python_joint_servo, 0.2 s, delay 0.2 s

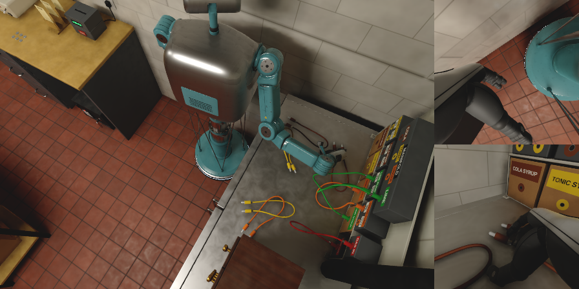R joints -29 14 112 79 72 -91 -24, -67 -642 1072, 54 24 -81, 41 -91 0, 46, tips 16 5 121, 15 88 122, 6 43 75. L joints 6 6 -33 24 18 -38 25, 93 230 658, -75 -4 -66, -65 -16 75, 96, tips 15 12 123, 21 -106 124, 4 -106 125. Torso joints 526. Base. Camera -701 -373 2282, 33 20 -92, 41 -91 -5
right.servo_j([-0.512, 0.243, 1.962, 1.378, 1.264, -1.587, -0.420])
right.gripper.move(0.046)
right.move_thumb(0.016, 0.005, 0.121)
right.move_index(0.015, 0.088, 0.122)
right.move_middle(0.006, 0.043, 0.075)
left.servo_j([0.101, 0.102, -0.573, 0.415, 0.307, -0.671, 0.434])
left.gripper.move(0.096)
left.move_thumb(0.015, 0.012, 0.123)
left.move_index(0.021, -0.106, 0.124)
left.move_middle(0.004, -0.106, 0.125)
torso.move(0.526)
base.move(0.000, 0.000, 0.000)

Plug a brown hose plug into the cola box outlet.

right.servo_j([-0.477, 0.242, 1.951, 1.412, 1.213, -1.526, -0.342])
right.gripper.move(0.040)
right.move_thumb(0.015, 0.010, 0.120)
right.move_index(0.015, 0.084, 0.122)
left.servo_j([0.099, 0.103, -0.574, 0.418, 0.305, -0.672, 0.436])
base.move(0.000, 0.000, 0.001)
